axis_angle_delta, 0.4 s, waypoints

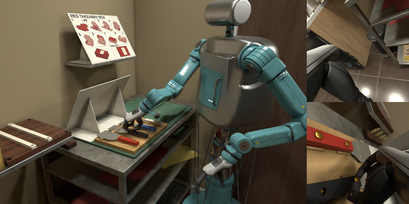R 528 -43 912, 3 -25 -97, 100 -7 5, 2, tips 18 34 106, 19 57 108, 6 44 65. L 270 330 804, 0 0 -100, -100 0 0, 96, tips 15 12 123, 21 -106 124, 4 -106 125. Base. Camera 699 999 1432, -25 -91 -32, -96 26 0

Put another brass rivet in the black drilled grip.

right position: 0.0 0.0 -0.2; rotation: 1.00 -0.10 0.00 11.7; gripper: 0.0; thumb: 0.1 0.2 -0.1; index: 0.1 -0.4 -0.2; middle: 0.0 0.0 0.0
left position: 0.0 0.0 0.0
base: 0.0 0.0 0.0
